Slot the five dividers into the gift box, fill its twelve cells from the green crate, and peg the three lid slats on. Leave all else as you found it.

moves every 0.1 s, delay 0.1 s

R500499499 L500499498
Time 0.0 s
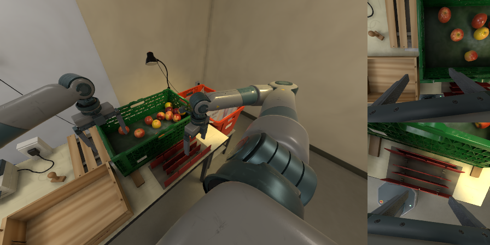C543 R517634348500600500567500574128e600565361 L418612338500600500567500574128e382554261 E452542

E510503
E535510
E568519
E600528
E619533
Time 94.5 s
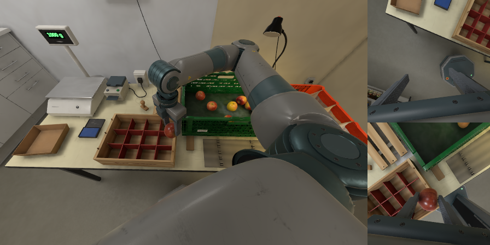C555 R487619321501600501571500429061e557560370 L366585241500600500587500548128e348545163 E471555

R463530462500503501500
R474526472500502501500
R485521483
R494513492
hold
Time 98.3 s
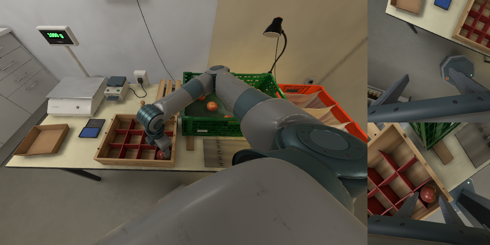C555 R475643309500600500568500427066e539580365 L366585241500600500587500548128e349545163 E471555

R541452530e554459511
R546457534e564460507
R548459536
R550465538
R553472540
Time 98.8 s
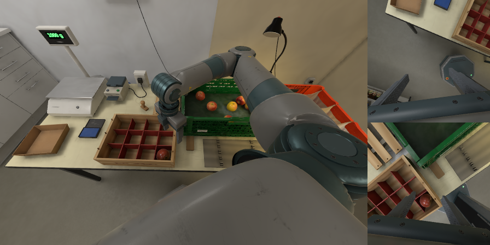C555 R490623321499600500568500427084e560563369 L366585241500600500587500548128e348545163 E471555

R556482542
R558489543
R558495544e580491470
R559498544e574490466
R559499544
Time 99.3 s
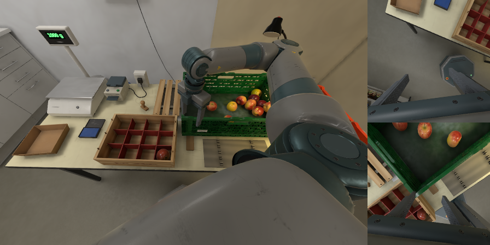C555 R512616338499600500568500427084e593557362 L366585241500600500587500549128e348545163 E471555

R559500544501499499500
R558501544
R558504544
R558509544
R558513544
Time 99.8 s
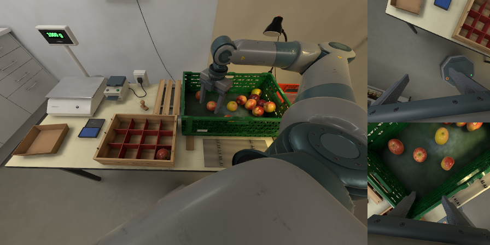C555 R535615356500600500569500428084e619553346 L366584241500600500587500548128e348545163 E471555

R557516543e532495469
R556518543
R556519542
R556519542
R556519542501500500500
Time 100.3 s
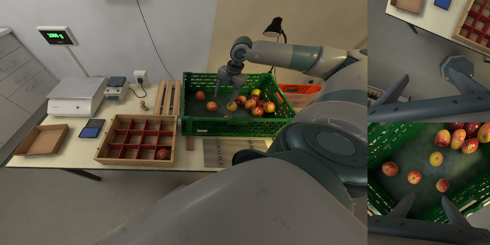C555 R558623374500600499569500428084e632553334 L366585241500600500587500549128e348545163 E471555

R556519542
R553518540
R547517536
R534516526
R520515515
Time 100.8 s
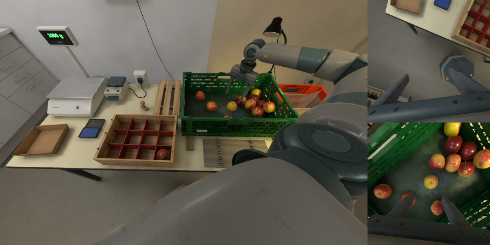C555 R579631391499600499569500428084e636553329 L366585241500600500587500548128e348545163 E471555

R509511507
hold
hold
hold
hold
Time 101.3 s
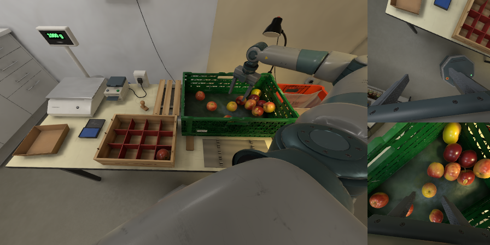C555 R585635396500600500569500428084e636553329 L366585241500600500587500549128e348545163 E471555

hold
hold
R498499498
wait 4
R500509499500499500492
R501520498
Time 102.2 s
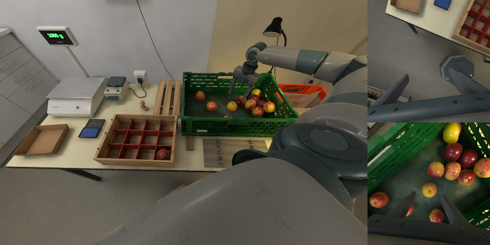C555 R584635395500600500569500428084e636554329 L366585241500600500587500548128e348545163 E471555

R501533498
R501541498500500500500
R500542498
R501537498
R501528499
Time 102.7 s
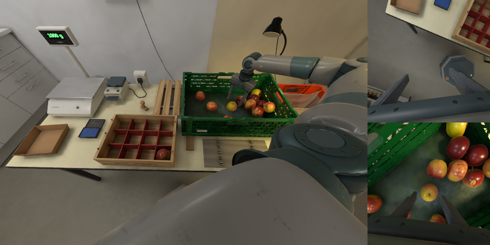C555 R584648395500600500569500428076e634556331 L366585241500600500587500548128e348545163 E471555

R500520499
R500512499
hold
hold
R500500499500500500493
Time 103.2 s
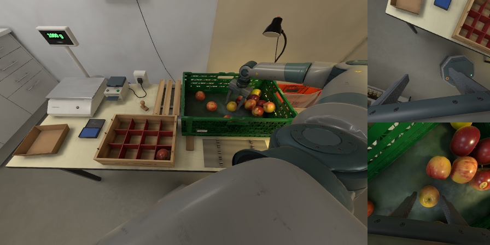C555 R584656395500600500569500428076e633559332 L366585241500600500587500548128e348545163 E471555

R500499499
hold
R501499499500500500493
hold
R501499499500500500493
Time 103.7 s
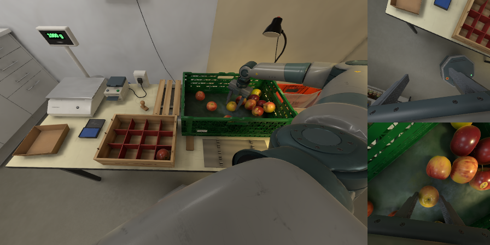C555 R584657395500600500569500428066e633559332 L366585241500600500587500549128e348545163 E471555

hold
R500499499500500500493
R500499499500500500504
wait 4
R500486499
R500473499
R500455500
R499443499
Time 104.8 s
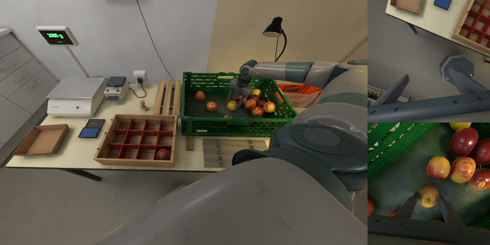C555 R584654395500600500569500428065e634558331 L366585241500600500587500548128e348545163 E471555

R497434498
R493432496
R478441491501500499500
R461453484502500498500e492494511
R446467479502500497500e485497520
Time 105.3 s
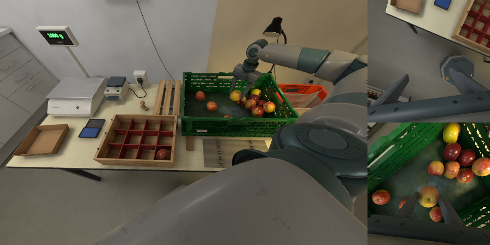C555 R582629394500600500569500428065e636553329 L366585241500600500587500548128e348545163 E471555

R438476476502500497500
R435482474502500497500
R435484473503500498500
R434484473503500498500
R434484473502500498500
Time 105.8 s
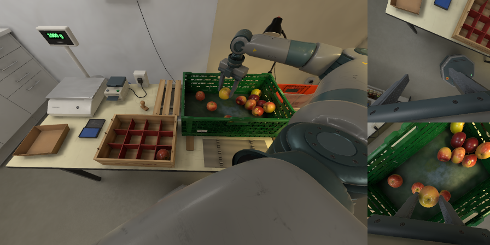C555 R558619385505600504569500428065e628553338 L366585241500600500587500548128e348545163 E471555

R434484474502501498500e453501539
R434484474502501498500e445500540
R434485473503500497500e440497540
R434485473503500497500
R434485473503500497500
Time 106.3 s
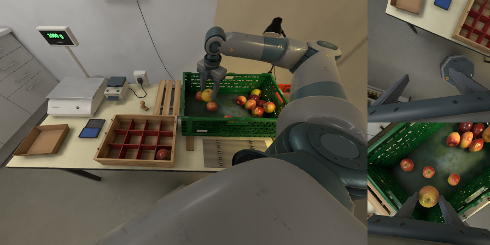C555 R531613374508599508569500427065e609554354 L366585241500600500587500548128e348545163 E471555

R434485473502500498500e428485532
R434489473502500498500e426475527
R434493474502500498500e424472523
R435501474503500498500e422481518 Le500500501
R438510475503500498500e422493513
